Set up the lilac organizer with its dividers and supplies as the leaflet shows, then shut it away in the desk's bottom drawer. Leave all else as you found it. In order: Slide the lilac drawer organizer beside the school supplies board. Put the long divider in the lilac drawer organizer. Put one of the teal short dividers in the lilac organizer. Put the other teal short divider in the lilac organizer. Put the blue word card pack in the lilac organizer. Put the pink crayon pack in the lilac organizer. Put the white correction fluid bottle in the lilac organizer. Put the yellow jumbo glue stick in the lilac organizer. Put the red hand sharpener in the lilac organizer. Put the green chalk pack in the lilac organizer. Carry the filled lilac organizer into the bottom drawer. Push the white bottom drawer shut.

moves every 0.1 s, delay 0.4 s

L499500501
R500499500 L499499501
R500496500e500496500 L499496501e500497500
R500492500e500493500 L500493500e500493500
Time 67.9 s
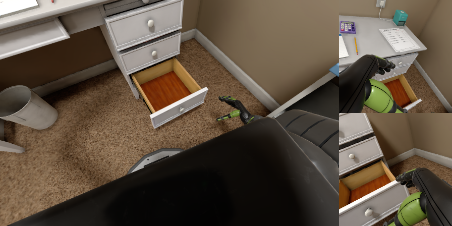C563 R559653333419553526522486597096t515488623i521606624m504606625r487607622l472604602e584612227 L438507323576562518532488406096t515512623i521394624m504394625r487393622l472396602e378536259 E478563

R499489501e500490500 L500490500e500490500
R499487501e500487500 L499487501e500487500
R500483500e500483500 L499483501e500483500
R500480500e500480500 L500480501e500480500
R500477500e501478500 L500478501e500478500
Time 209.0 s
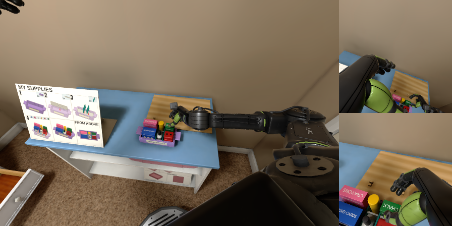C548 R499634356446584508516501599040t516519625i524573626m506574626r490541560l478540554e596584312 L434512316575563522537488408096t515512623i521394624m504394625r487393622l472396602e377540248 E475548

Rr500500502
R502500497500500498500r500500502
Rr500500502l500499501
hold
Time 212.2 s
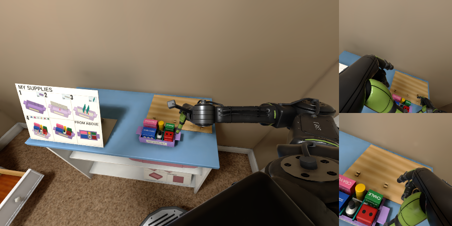C548 R507627348466594506516499599071t515489623i516605624m506544578r490540566l478539560e597578314 L434512316575563522537488408072t515512623i515394624m506456574r490460566l479461560e377540248 E475548

R500500499500499499500t500517502i500489502 L502511502500502502500t500488501
R500501499t500514501i500487501 L504523507500503505500t500486501i500513501
R500501499500500499500t500501500i500497500 L506535511501505507500t500494501i500506501r500500499
R500502499499500498500t500506500i500491500m500500498r500500498l501501498 L508543513501506508500t500482500i500520500m500500498r500500497l500500498
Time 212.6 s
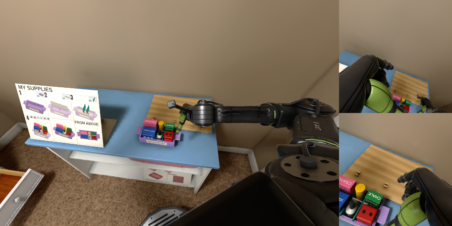C548 R507627348466594506516499599071t515488623i515605624m506544575r490540566l478539560e597578314 L434512316575563522537488408071t515512623i515395624m506456574r490460566l479461560e377540248 E475548

R500503499t500501500i500501500m500500499r499500500l501500500 L508547514501507509500t500494500i500505500m500500499r500500499l500500499
R500503499500499498500t500509500i500494501m500500499r500500499l500500499 L508548515501507510500t501481499i501517499m500500498r500500498l500500498
R500504498500499497500t500498500i500502500m500500501r500500501l500500501 L508548515501507510500t500506500i500492500m500500501r500500502l500500501
R499504499500499496500t500505500i500493500m501500500r501500500l500500499 L509548515501507510500
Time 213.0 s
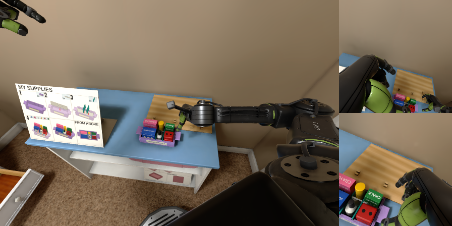C548 R507628348468595505515500599050t515503625i515592626m506544574r490540566l478539560e596579314 L436524320571568518531492405049t515497625i515410626m506456574r490459566l479461560e377545249 E475548

R499505499500499497500t501510499i501487499m500500497r500500497l500500498 L509549515501507510500
R499506499500499497500t501517499i501483499l501500497 L509549515501507509500t500505499
R500506498499498496500t500494499i500506499m500500502r500500502l500500501 L508548514501507509500e506517506
R500507498499498495500t499488500m500500503r500500502 L508548514501506510500e505516504
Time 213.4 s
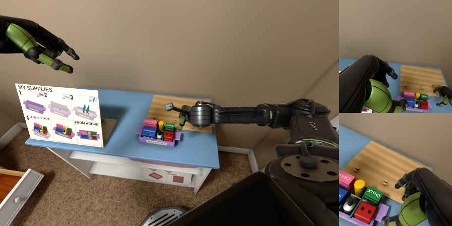C548 R507630348472596504514500599043t515508625i515588626m506544574r490540565l479539559e595580315 L439546327561578511522497402034t515487625i516419626m506456573r490460565l479461559e377555251 E475548

R499507499499498495500r500500502 L509549514501506510500
R499508499500498495500r500500501 L509549515501507510500
R499508499500499495500 L508548515501507510500
R499508499499499495500 L508547514501507509500
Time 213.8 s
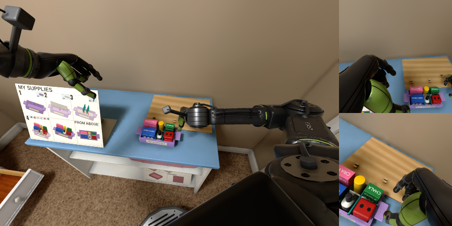C548 R507633348477597503512500599032t516515624i516580626m506543573r490540564l479539558e593581315 L442568334550586506511500401045t515495624i515412626m506456574r490460566l479460560e380564253 E475548

R499506499499498496500 L508546514501506509500
R499506499500498496500 L508544513502506509500
R500505499500499496500 L508543512502506509500
R500505498500499496500 L508542512501506508500
